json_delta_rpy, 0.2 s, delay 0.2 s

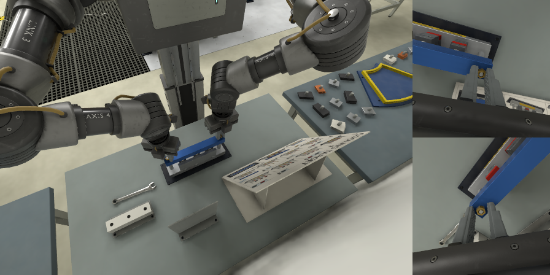R 343 -193 133, 0 0 -100, 54 84 0, 21. L 327 25 133, 0 0 -100, -11 99 0, 12. Base. Camera 675 -163 741, -50 19 -85, 37 93 -1

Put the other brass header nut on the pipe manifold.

{"left": {"grip": 0.00}}
